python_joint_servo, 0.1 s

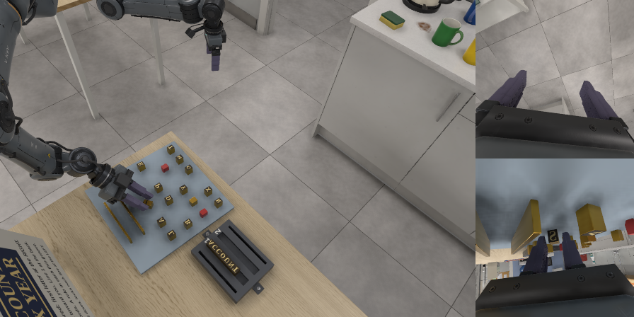R joints -46 86 -43 114 57 -34 81, 244 -535 32, 69 -33 -64, 43 90 0, 28. L joints 27 -12 -22 72 1 -102 23, 545 18 75, 0 0 -100, 0 100 0, 94. Torso joints 526. Base. Camera 329 -1063 932, 19 56 -80, 97 -23 7
right.servo_j([-0.806, 1.494, -0.744, 1.988, 0.992, -0.590, 1.416])
right.gripper.move(0.028)
left.servo_j([0.478, -0.203, -0.381, 1.262, 0.023, -1.778, 0.407])
left.gripper.move(0.094)
torso.move(0.526)
base.move(0.000, 0.000, 0.000)

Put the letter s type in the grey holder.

right.servo_j([-0.801, 1.485, -0.742, 1.980, 0.981, -0.587, 1.416])
left.servo_j([0.478, -0.203, -0.381, 1.261, 0.023, -1.777, 0.407])
